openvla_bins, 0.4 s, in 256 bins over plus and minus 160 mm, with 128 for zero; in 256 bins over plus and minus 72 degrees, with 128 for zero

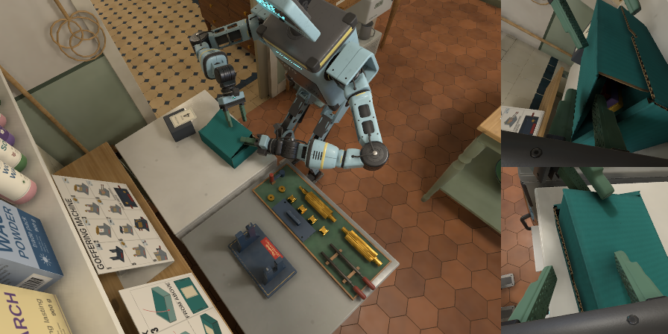R -58 -203 1290, 24 91 34, -77 39 -49, 68. L -25 -113 1245, -89 -20 41, 35 28 90, 20. Base. Camera 1108, -9 -51 -85

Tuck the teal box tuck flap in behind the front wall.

132 132 138 128 128 128 158 164 135 107 128 128 128 46 128 128 128
